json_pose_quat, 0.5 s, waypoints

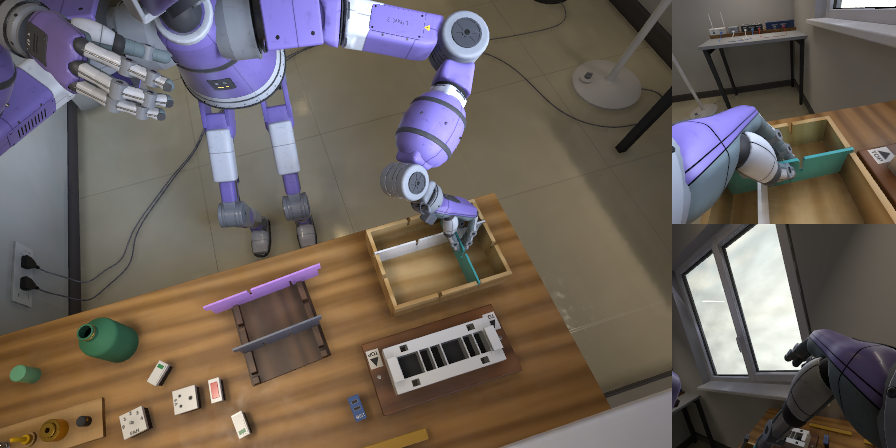R 383 36 548, 1 85 -53, 89 23 39, 96, tips 15 -12 123, 21 106 124, 4 106 125, -13 107 122. L 454 479 61, 46 11 -88, 28 -96 3, 0, tips 15 -39 125, 24 -53 126, 6 -56 125, -10 -41 59. Base. Camera 777 210 896, -44 1 -90, 12 99 -4
{"right": {"position": [0.383, 0.036, 0.548], "rotation": [0.251, -0.460, -0.742, -0.418], "gripper": 0.096, "thumb": [0.015, -0.012, 0.123], "index": [0.021, 0.106, 0.124], "middle": [0.004, 0.106, 0.125], "ring": [-0.013, 0.107, 0.122]}, "left": {"position": [0.454, 0.479, 0.061], "rotation": [0.020, -0.960, -0.138, -0.243], "gripper": 0.000, "thumb": [0.015, -0.039, 0.125], "index": [0.024, -0.053, 0.126], "middle": [0.006, -0.056, 0.125], "ring": [-0.010, -0.041, 0.059]}, "base": [0.000, 0.000, 0.000]}

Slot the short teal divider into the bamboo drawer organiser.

{"right": {"position": [0.383, 0.035, 0.548], "rotation": [0.247, -0.459, -0.745, -0.417]}, "left": {"position": [0.454, 0.479, 0.058], "rotation": [0.020, -0.960, -0.137, -0.242], "thumb": [0.016, -0.040, 0.125], "index": [0.024, -0.052, 0.125]}}
